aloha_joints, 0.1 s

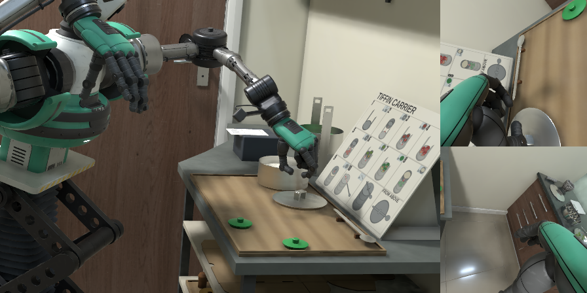R joints 121 99 -57 137 -81 103 -133, 327 -335 311, -1 0 -100, 98 -18 -1, 96, tips 15 -12 123, 21 106 124, 4 106 125, -13 107 122, -28 104 102. L joints 116 58 -111 114 59 -52 38, 570 184 83, 14 19 -97, -89 45 -4, 13, tips 17 -27 106, 17 -67 107, 7 -44 74, -10 -40 66, -22 -40 59. Torso joints 184. Base. Camera 838 -1458 535, -26 94 -23, 95 29 8
[2.024, 1.005, -1.932, 1.985, 1.023, -0.915, 0.670, 0.13, 0.017, -0.027, 0.106, 0.017, -0.067, 0.107, 0.007, -0.044, 0.074, -0.010, -0.040, 0.066, -0.022, -0.040, 0.059, 2.104, 1.736, -1.001, 2.389, -1.416, 1.791, -2.325, 1.00, 0.015, -0.012, 0.123, 0.021, 0.106, 0.124, 0.004, 0.106, 0.125, -0.013, 0.107, 0.122, -0.028, 0.104, 0.102, 0.184, 0.000, 0.000, 0.000]

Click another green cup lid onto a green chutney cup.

[1.981, 0.837, -1.909, 1.897, 1.020, -0.934, 0.855, 0.13, 0.017, -0.027, 0.106, 0.017, -0.067, 0.107, 0.007, -0.044, 0.074, -0.010, -0.041, 0.066, -0.021, -0.040, 0.059, 2.103, 1.738, -1.002, 2.389, -1.416, 1.789, -2.326, 1.00, 0.015, -0.012, 0.123, 0.021, 0.106, 0.124, 0.004, 0.106, 0.125, -0.013, 0.107, 0.122, -0.028, 0.104, 0.102, 0.185, 0.000, 0.000, 0.000]
